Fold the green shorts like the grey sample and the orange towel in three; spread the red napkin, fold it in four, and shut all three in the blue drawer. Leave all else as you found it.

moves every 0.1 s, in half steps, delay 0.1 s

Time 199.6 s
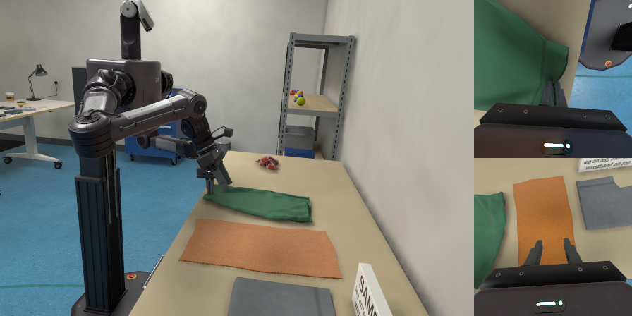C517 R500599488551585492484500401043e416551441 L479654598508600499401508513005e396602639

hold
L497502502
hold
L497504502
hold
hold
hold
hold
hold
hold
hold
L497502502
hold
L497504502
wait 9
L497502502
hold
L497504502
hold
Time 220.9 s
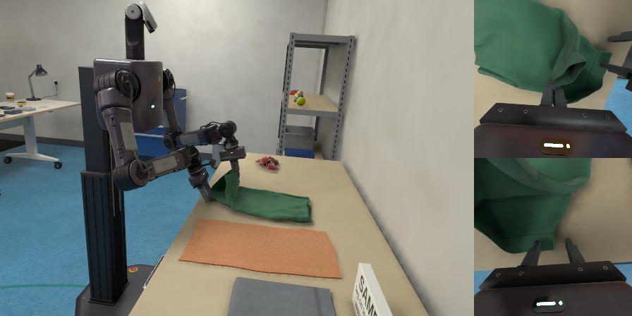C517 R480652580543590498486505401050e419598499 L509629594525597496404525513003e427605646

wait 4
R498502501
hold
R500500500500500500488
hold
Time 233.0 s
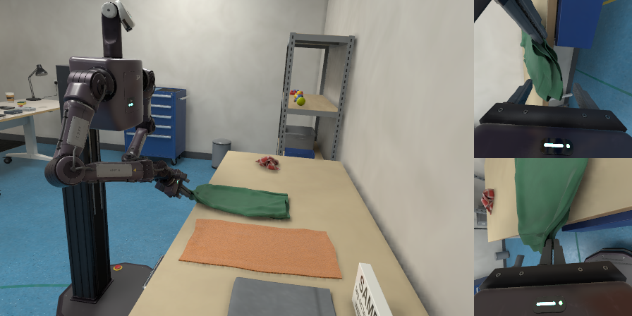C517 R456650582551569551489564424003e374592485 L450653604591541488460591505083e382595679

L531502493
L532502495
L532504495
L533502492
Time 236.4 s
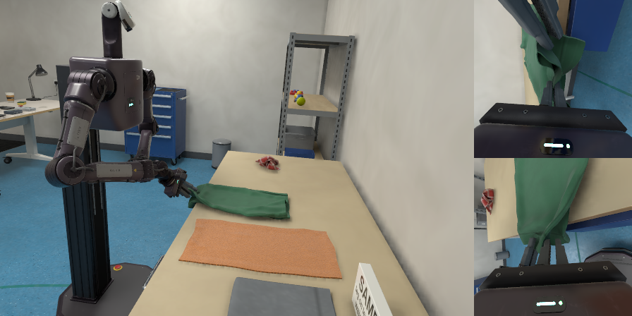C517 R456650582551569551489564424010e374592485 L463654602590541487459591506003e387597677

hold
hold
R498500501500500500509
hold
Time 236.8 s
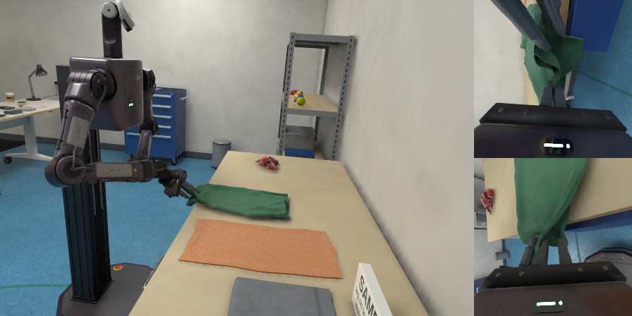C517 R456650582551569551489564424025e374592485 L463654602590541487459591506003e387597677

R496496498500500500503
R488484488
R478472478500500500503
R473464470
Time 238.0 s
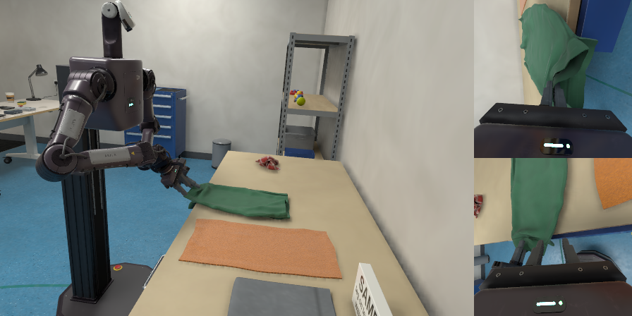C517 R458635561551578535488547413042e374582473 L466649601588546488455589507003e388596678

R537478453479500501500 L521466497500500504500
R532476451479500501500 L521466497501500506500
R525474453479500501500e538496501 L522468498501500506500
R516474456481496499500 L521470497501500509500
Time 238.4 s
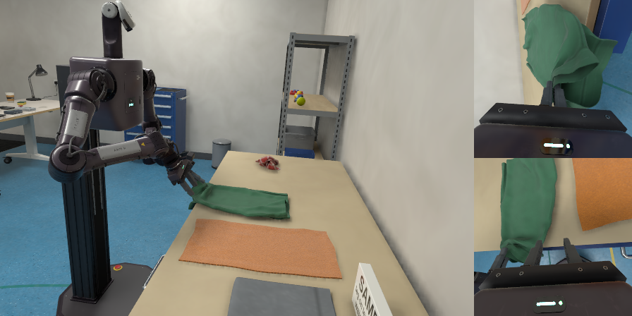C517 R466630550551583522487533406043e382582473 L471641600586550488451587507003e391595679

R512472458483492498500 L521470497501500513500
R510470457483490498500 L524470497502500515500
R510470457483490498500 L528468497502500515500
R510470457485492497500 L529466494502500515500
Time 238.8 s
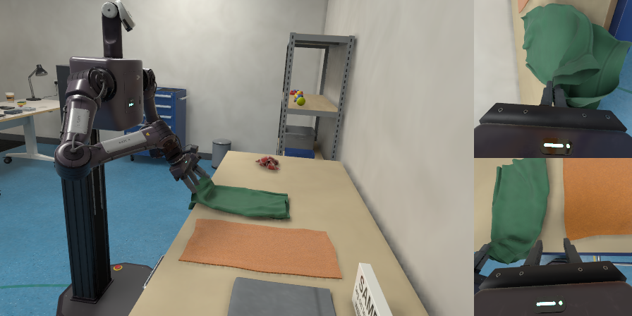C517 R469623540551585514494520402043e387579471 L477635599581558488443581508003e394595679

R507470456485492497500 L532466495502500515500
R505466458485490497500e517464478 L535464496502500515500
R503466459483490498500e520452472 L535462496502500515500
R500466456483490498500e514448473 L536460495502500515500
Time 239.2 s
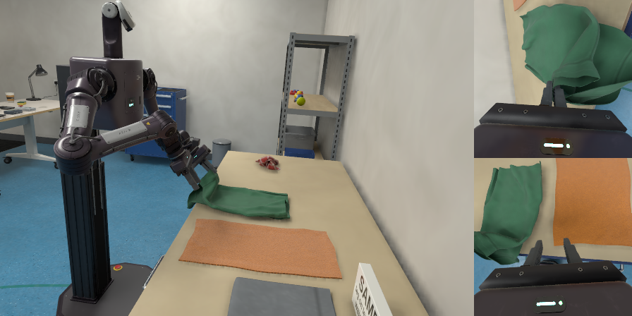C517 R471616530552585508501508400043e390573467 L485627598573567490433574509003e400596677

R498470462486490499500e506454475 L534462494501500513500
R497482479 L517478497501500509500
L503492501
hold
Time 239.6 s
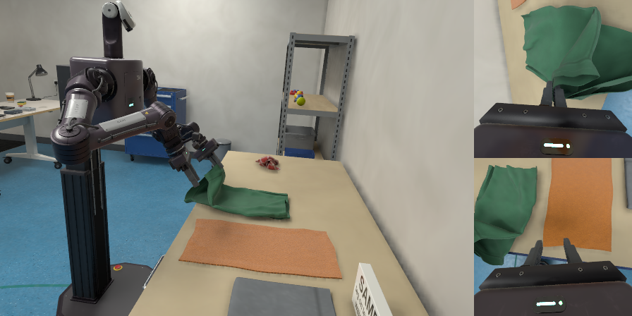C517 R471612523552585504506500400043e391563462 L491622597567574490427568510003e404598671

hold
hold
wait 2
R498498501
L488510503500500496500
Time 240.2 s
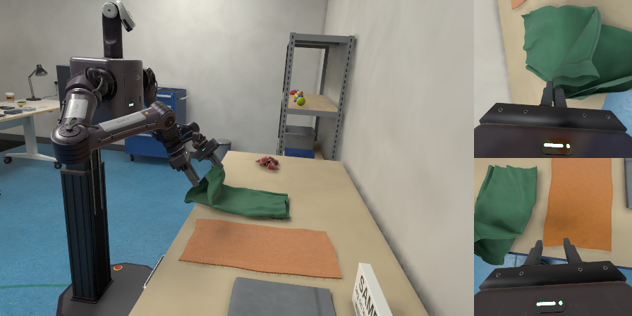C517 R471612523552585504506500400043e391563462 L491622597567573490427568510003e403598671

L466528506499500487500
L452540510498500480500
L451542511498500480500
L454542509498500480500
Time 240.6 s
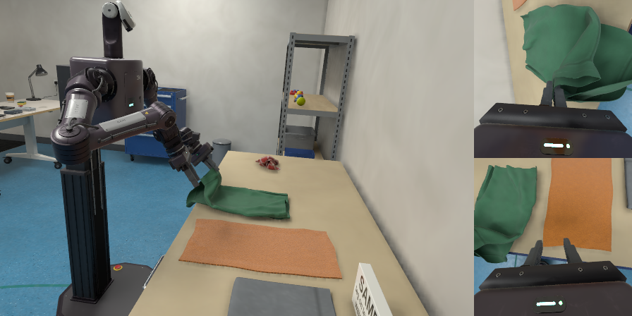C517 R471612523552585504506500400043e391563462 L485627598573567490434574510003e403595678

L456540507498500480500
L460538507498500480500
L466536506498500480500
L468536505497500483500
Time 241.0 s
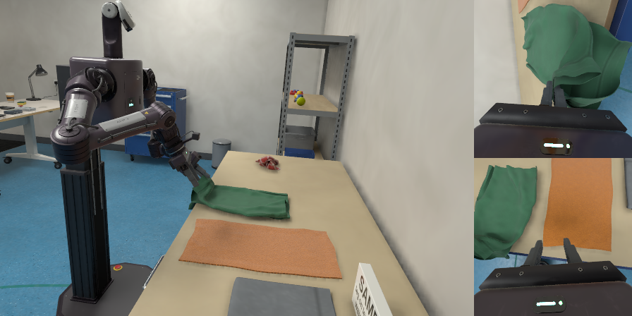C517 R471612523552585504506500400043e392563462 L475636600583555489445583508003e397594680

L468536505497500488500
L469536507498500489500
L468538505498500489500
L473536505498500489500
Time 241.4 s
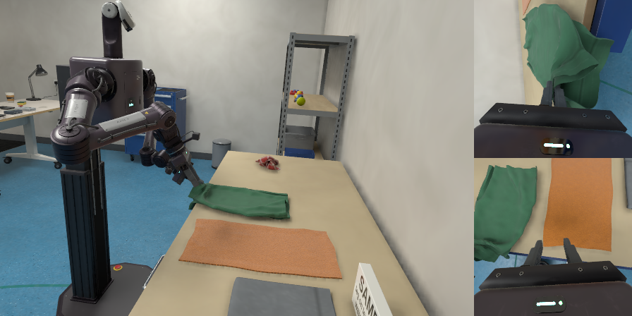C517 R471612523552585504506500400043e392563462 L469645601588546488455589507003e392595680

L475530505499500491500
L481524504499500491500
L489516504498500489500
L492508502498500492510
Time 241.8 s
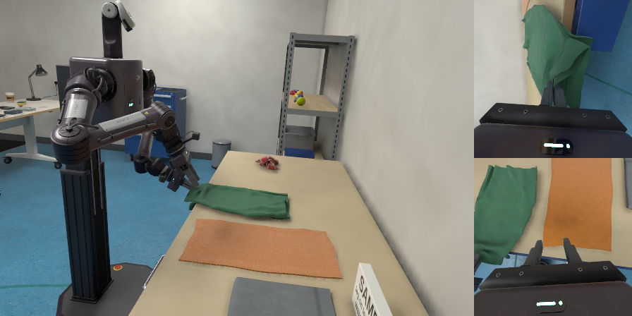C517 R471612523552585504506500400043e392563462 L463652602591539487461592506003e389597677

L494504501499500498508
L498500501
hold
hold
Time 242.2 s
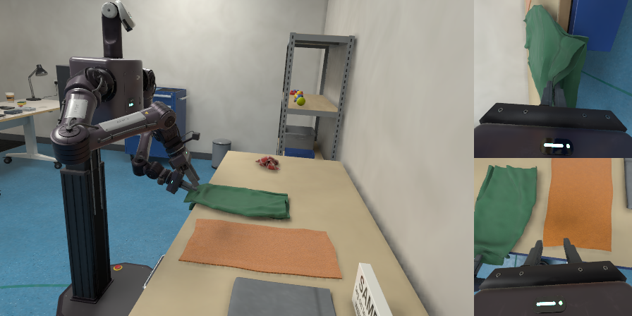C517 R471612523552585504506500400043e392563462 L462653602592536487464593505003e388597677

hold
L498498501499500498511
hold
L498500501500500500500
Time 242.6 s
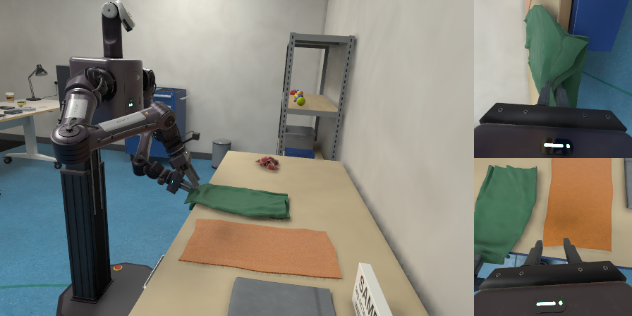C517 R471612523552585504506500400043e392563462 L463653602592536487464593505011e388597677

hold
L498498501500500500511
L498498501
hold
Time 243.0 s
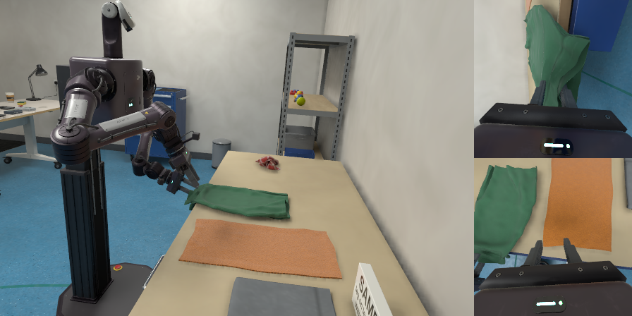C517 R471612523552585504506500400043e392563462 L463653602592536487464593505033e388597676

hold
L492498502500500500508
L483498503501500497500
L469496507500500496508
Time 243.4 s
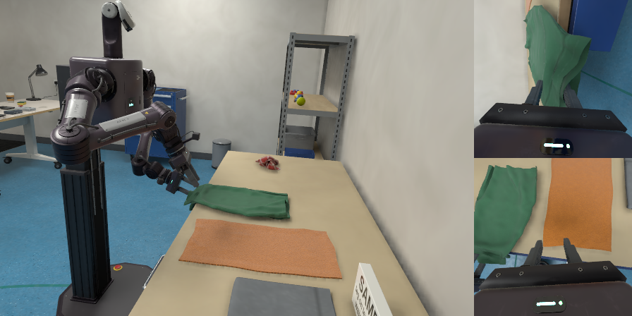C517 R471612523552585504506500400043e392563462 L462653602592536487465593505041e388597677

L454494509e464496502
L445494509498500497509e445492502
L442492508e436490498
L447494508500500496508e440488496
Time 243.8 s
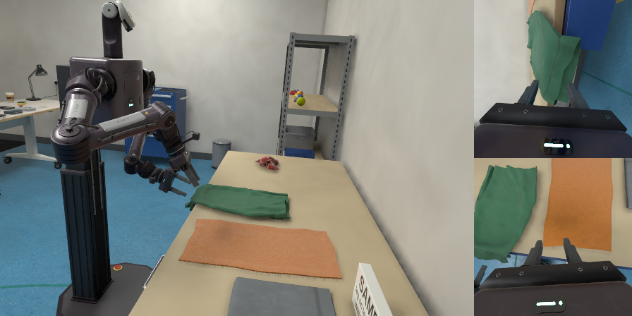C517 R471612524552585504506500400043e392563462 L451652603593533487467594505058e380596677

L457496506e450490494
L471500506500500496515e463492492
L483504503498500492500e475498489
L489514502499500491515e485504483
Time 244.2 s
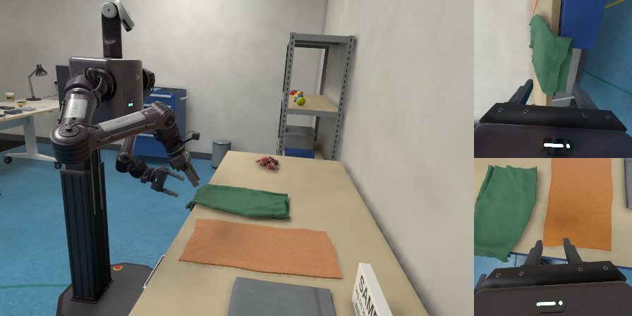C517 R471612523552585504506500400043e392563462 L443651604594530487470595504081e369593677

L492524502499500491500
L492530502498500492515
L497534502498500492500
L499528503499500494500
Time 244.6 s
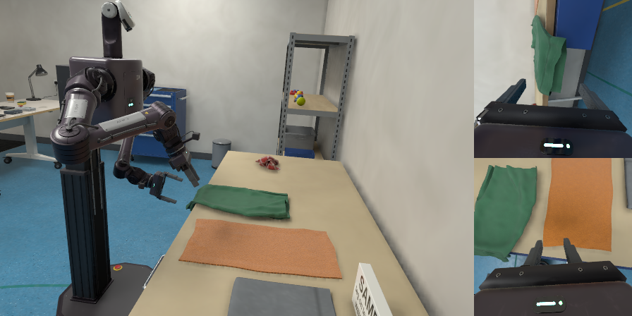C517 R471612523552585504506500400043e392563462 L442657605596524486476597503110e366595672

L498514501
hold
hold
hold
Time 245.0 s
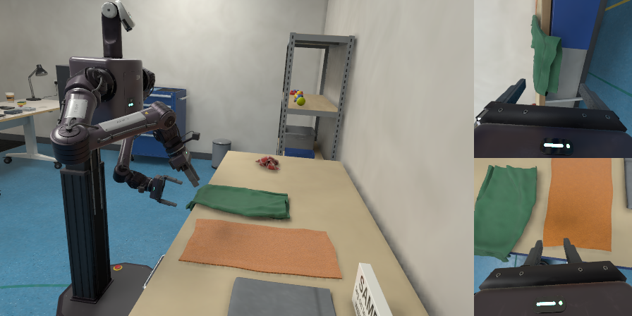C517 R471612523552585504506500400043e392563462 L442660605597522486478598503110e366596669

hold
L498500504
hold
hold
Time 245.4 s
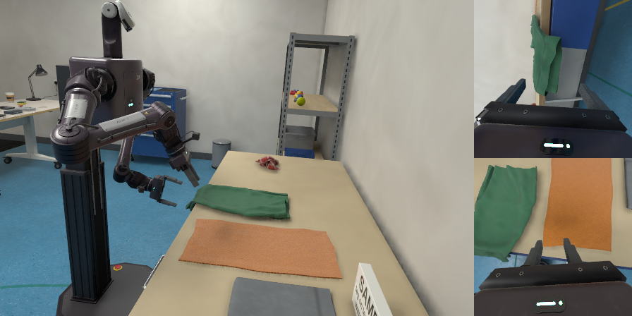C517 R471612523552585504506500400043e392563462 L442660605597522486478598503110e366596669

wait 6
L521500497
L545500494
L552500493502500499500
L552500493
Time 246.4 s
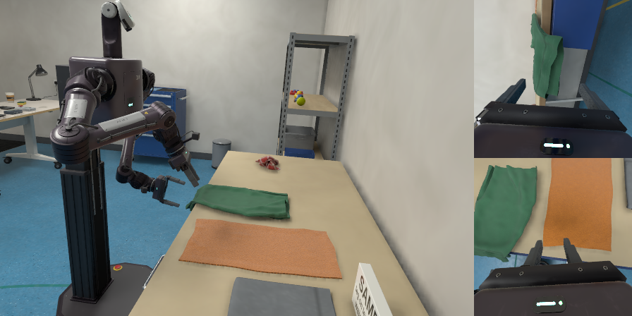C517 R471612523552585504506500400043e392563462 L447660604597522486478598503110e368597669

L552500493
L550500494
L549500492
L550500494
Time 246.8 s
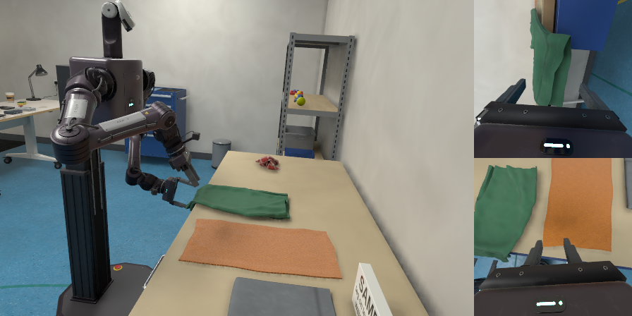C517 R471612523552585504506500400043e392563462 L458660602597522486479598504110e374600667

L549500492
L547500493
L528500497
hold
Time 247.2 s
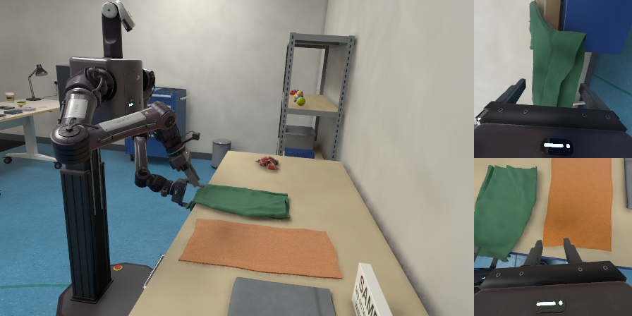C517 R471612523552585504506500400043e392563462 L470661600597522487479598504110e379602664

hold
hold
L494494501500498500495
L489490502500498500489
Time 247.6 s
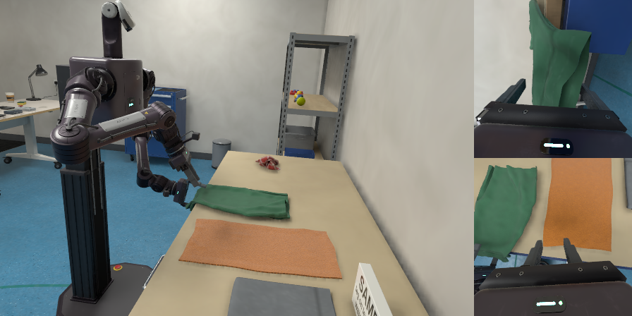C517 R471612523552585504506500400043e392563462 L471661600597522486479598504110e380602664

L489488502
L488486503498500501484
L488486503
L489486502499500498494
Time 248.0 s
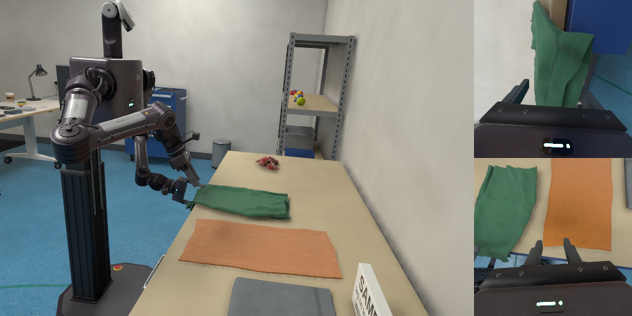C517 R471612523552585504506500400043e392563462 L469658600597522487478598503094e378601665

L490488503
L490488503500500500488
L490490503
L490494503500500500487
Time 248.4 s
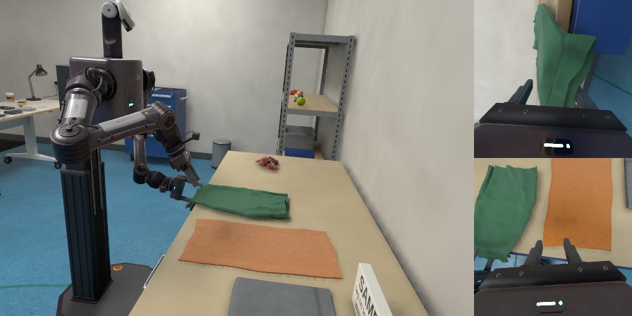C517 R471612523552585504506500400043e392563462 L467656600597522487478598503076e377600667

L489496502
L491494501499500498487
L492494502
L492496502
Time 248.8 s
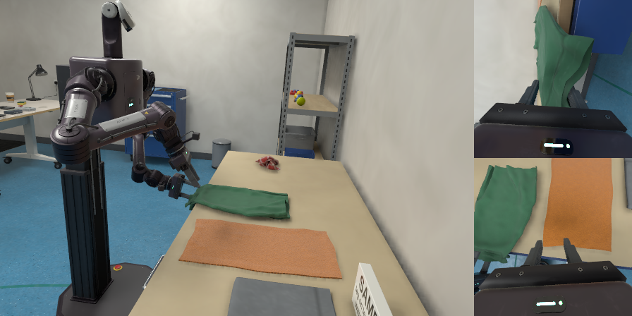C517 R471612523552585504506500400043e392563462 L465655601597522487478598503050e376600668

hold
L497498502
L498498501500500500488
hold
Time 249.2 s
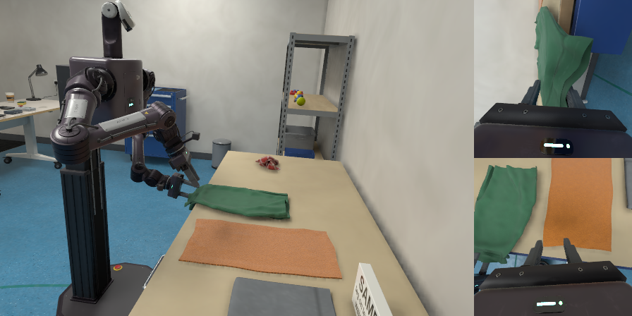C517 R471612523552585504506500400043e392563462 L464654601597522487479598503050e375599668

hold
L497500502
L497500502500500500487
hold
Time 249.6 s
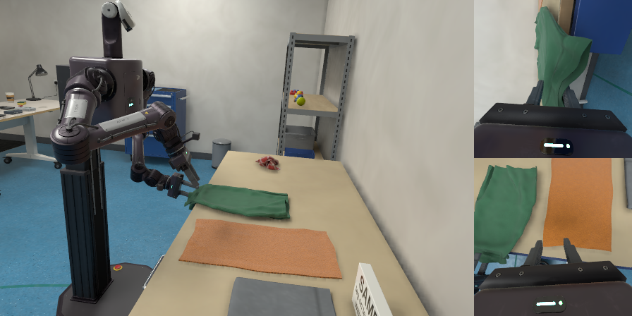C517 R471612523552585504506500400043e392563462 L464654601597522487478598503031e375599668

hold
hold
L497498502500500500488
hold
hold
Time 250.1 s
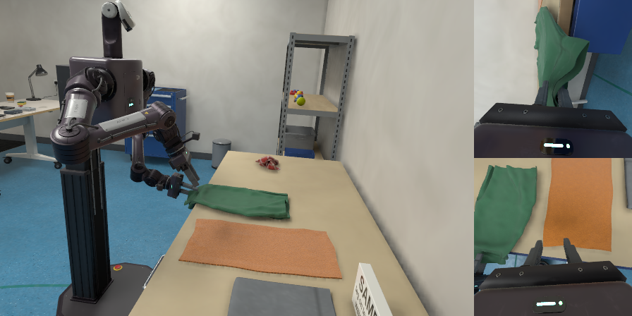C517 R471612523552585504506500400043e392563462 L463654601597522487478598503013e375599668

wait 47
L498500501500500500494
L497500502500500500494
L497498502499500498494
hold
L498500501
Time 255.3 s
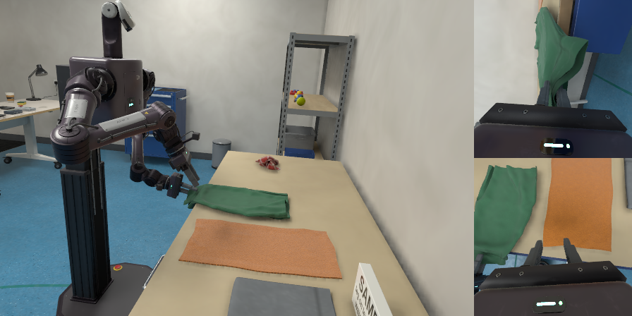C517 R471612523552585504506500400043e392563462 L463654601597521487479598503007e375599669

hold
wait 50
L501486502500500504500
L503472501501500509500e510492524
L505468501501500509500
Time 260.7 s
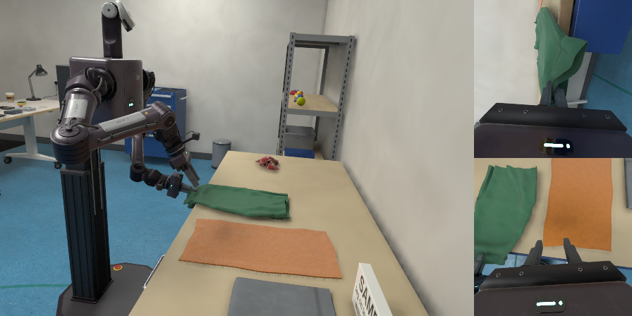C517 R471612523552585504506500400043e392563462 L463653601596523487477597503005e375599669

L508468502501500509500
L510468501502502508500
L512468500502502508500
L512468500502500511500
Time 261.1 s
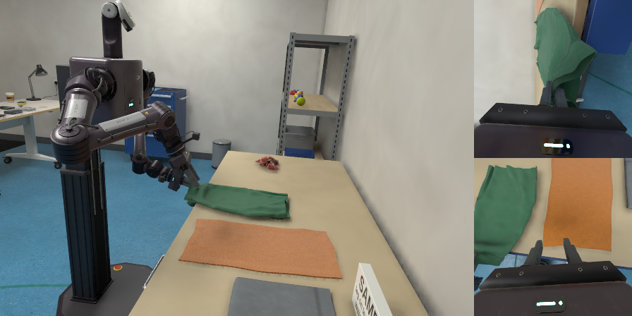C517 R471612523552585504506500400043e392563462 L465646601595530487470595504005e377597674

L513468499502500515500
L515470498502500515500
L518470499502500515500
L521470499501500518500
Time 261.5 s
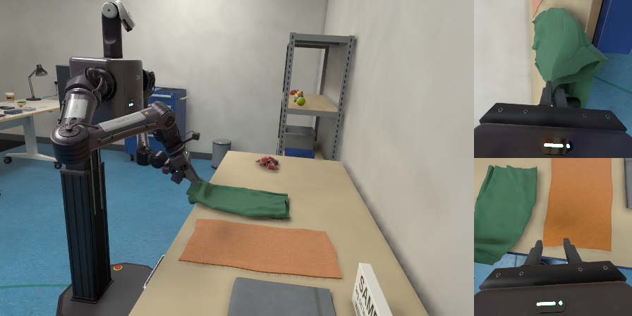C517 R471612523552585504506500400043e392563462 L468640600591540487461592506005e378596677

L522470498501500518500
L526468496502500515500
L528468497502500515500
L528468497502500515500
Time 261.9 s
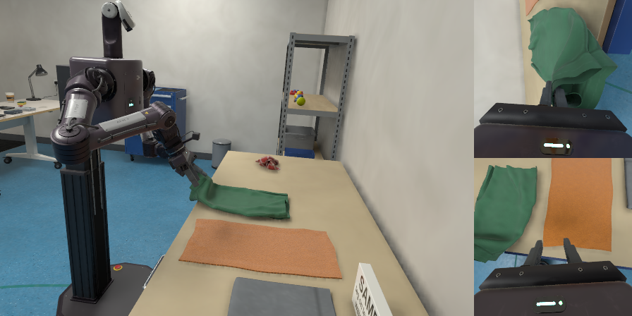C517 R471612524552585504506500400043e392563462 L474633600585552488449586507006e382597676

L530468496502500515500
L533468497503500517500
L536468498503498517500
L537468497502498515500
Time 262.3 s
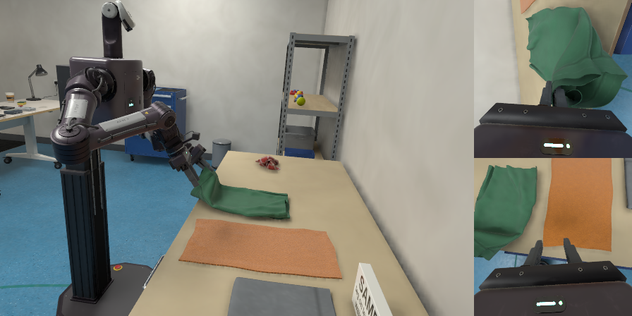C517 R471612523552585504506500400043e392563462 L481626599578562489439578509006e388600671

L535470496502500515500
L521480497
L504492500499500503500
hold
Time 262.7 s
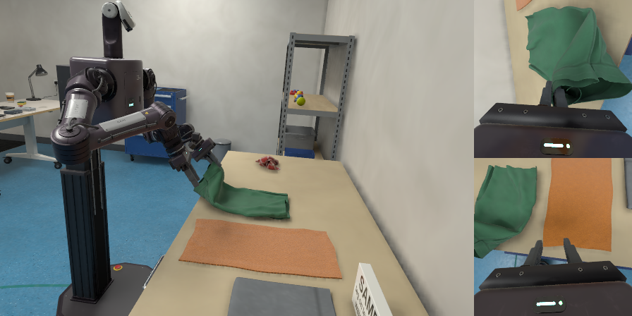C517 R472612523552585504506500400043e392563462 L488621597571570490431572510006e397602665

hold
hold
hold
hold
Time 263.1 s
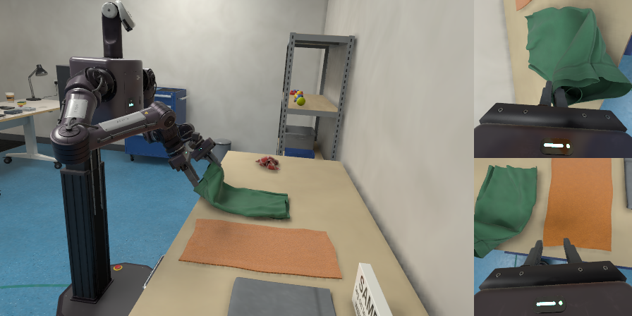C517 R471612523552585504506500400043e391563462 L488620598571570490431571509006e396602665

hold
L498496501501500502500
L507486500502500511500
L516476500502500520500
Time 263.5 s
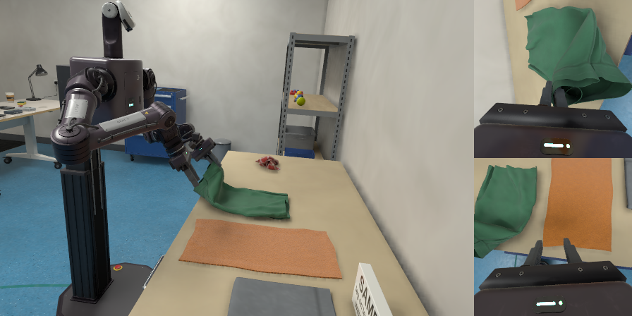C517 R471612523552585504506500400043e392563462 L488620598570570490430571510006e397602665

L518470499503500524500
L515470498504500523500
L507480500502500515500
hold
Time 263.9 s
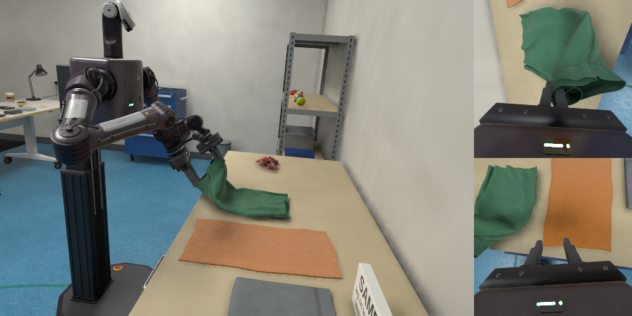C517 R472612523552585504506500400043e392563462 L492615597558581492420558511006e415599664

hold
hold
hold
hold
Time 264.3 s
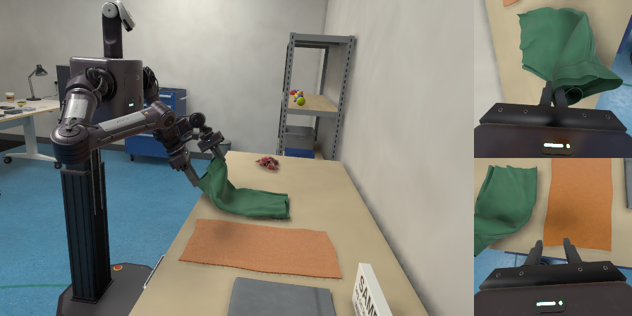C517 R471611523552585504506500400043e391563462 L492614597556583492418556511006e416598663

hold
L498498501 B503500500
B511500500
B523500500
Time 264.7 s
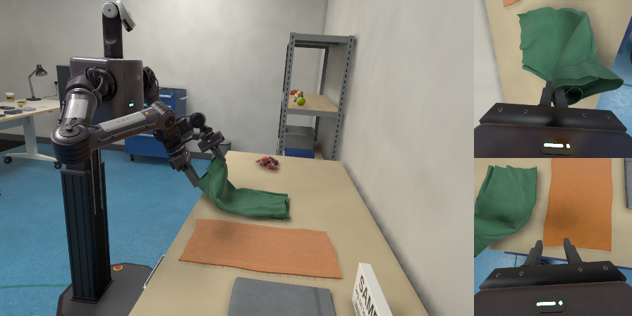C517 R472612523552585504506500400043e392563462 L493614597556583492418556511006e416598663

B533500500
B540500500
B545500500
B546499500
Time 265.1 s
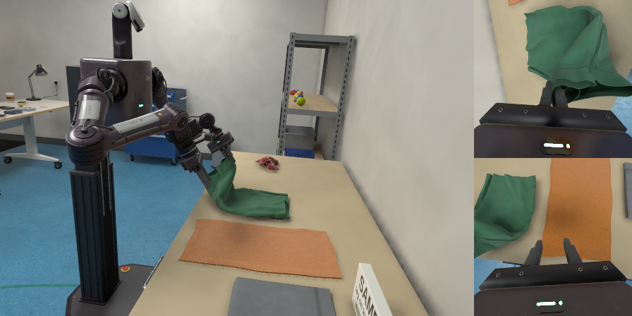C517 R485612522552585504506500400043e405563461 L506614595556583492418556511006e429599660

B544499500
B539500500
B532500500
B523500500
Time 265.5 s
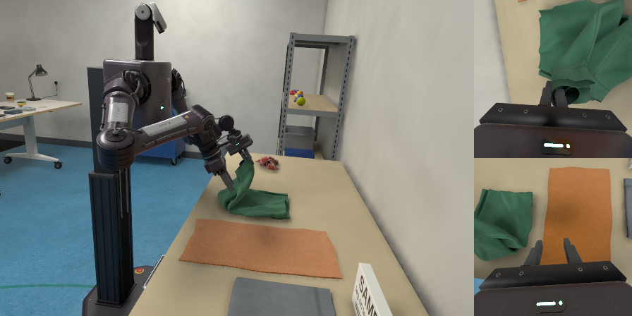C517 R505612519552585504506501400043e424563458 L526614592556583492418556511006e449598658

B512500501
hold
hold
hold
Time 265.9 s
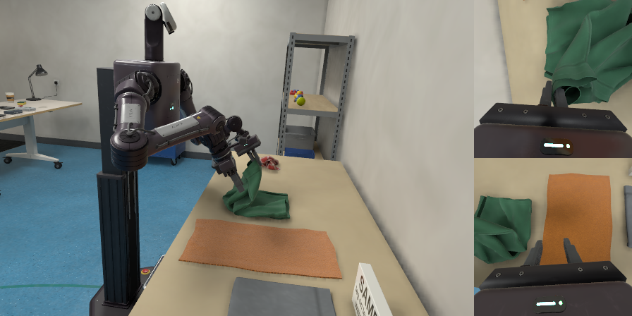C517 R511612518552585504506500400043e431563457 L532614592556583492418556511006e455598658

hold
hold
hold
hold
